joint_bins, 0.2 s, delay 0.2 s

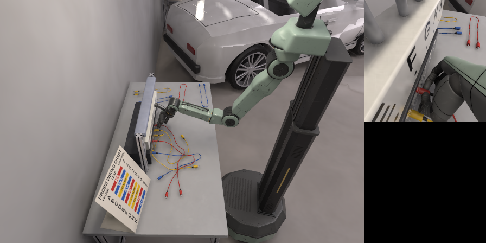R joints -2 21 82 -15 -78 92, 726 -3 863, 37 40 -84, 21 -92 -34, 0, tips 20 42 129, 25 67 132, 8 54 76, -13 52 67. Torso joints 702. Base. Camera 274 1068 1977, 19 -71 -68, -97 -24 -1

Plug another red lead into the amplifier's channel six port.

129 124 134 129 126 127 0 128 128 128 128 128 128 128 128 128 128 128 128 128 128 128 128
